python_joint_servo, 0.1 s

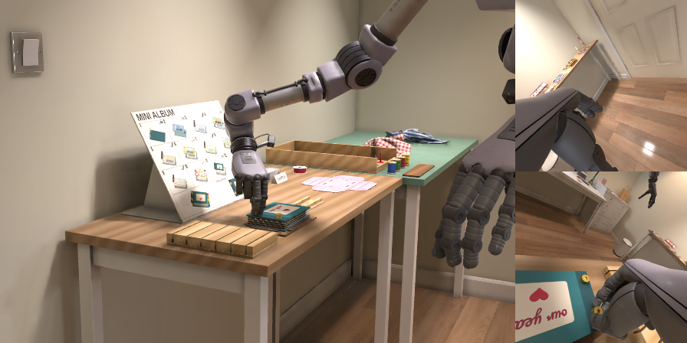R joints 11 36 57 77 -82 -105, 373 -471 51, 1 4 -100, 21 98 4, 7, tips 15 33 125, 21 55 126, 5 55 125, -12 43 56, -28 40 51. L joints 22 23 85 23 -71 -2, 593 425 239, 0 0 -100, -100 0 0, 96, tips 15 12 123, 26 -105 124, 5 -106 125, -16 -106 122, -40 -102 103. Torso joints 770. Base. Camera 1124 892 439, -47 -86 -19, -88 48 1
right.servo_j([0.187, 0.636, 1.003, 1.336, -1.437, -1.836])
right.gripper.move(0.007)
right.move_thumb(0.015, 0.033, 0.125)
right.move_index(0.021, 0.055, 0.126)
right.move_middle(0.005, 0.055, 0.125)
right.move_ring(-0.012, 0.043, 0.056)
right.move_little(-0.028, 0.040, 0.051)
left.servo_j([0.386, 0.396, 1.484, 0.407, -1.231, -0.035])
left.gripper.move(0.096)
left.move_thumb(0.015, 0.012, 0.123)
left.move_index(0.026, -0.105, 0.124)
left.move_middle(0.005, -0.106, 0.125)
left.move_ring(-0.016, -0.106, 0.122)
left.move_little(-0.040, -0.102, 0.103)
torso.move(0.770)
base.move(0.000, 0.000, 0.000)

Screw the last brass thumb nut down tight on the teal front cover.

right.servo_j([-0.078, 0.704, 1.291, 1.445, -1.015, -1.359])
right.gripper.move(0.000)
right.move_thumb(0.016, 0.043, 0.122)
right.move_index(0.021, 0.049, 0.123)
right.move_middle(0.005, 0.051, 0.124)
right.move_little(-0.027, 0.039, 0.051)
left.servo_j([0.387, 0.396, 1.484, 0.406, -1.232, -0.035])
